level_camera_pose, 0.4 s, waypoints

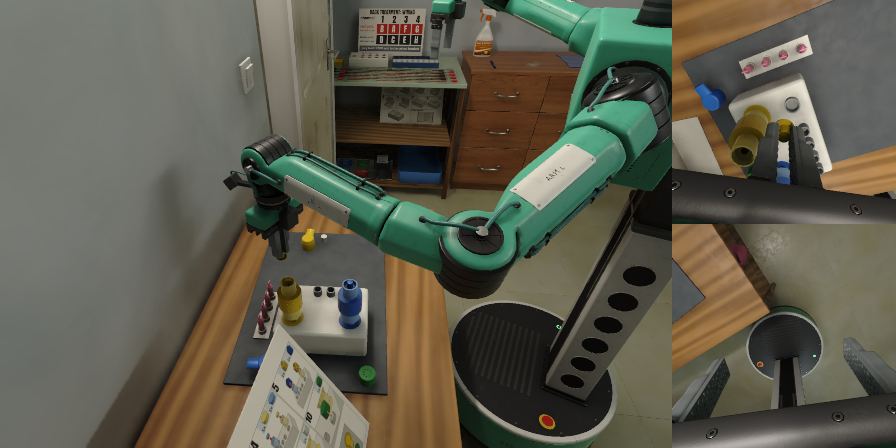R 280 288 1133, 0 100 0, 48 0 88, 110. L -126 538 606, -1 100 0, 58 1 82, 11. Base. Camera 764, -1 62 79, 100 2 0
R570572533500600500548500588110 L468634401499600500558501582011 B500500500

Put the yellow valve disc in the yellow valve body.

L473632387500600500557500582009
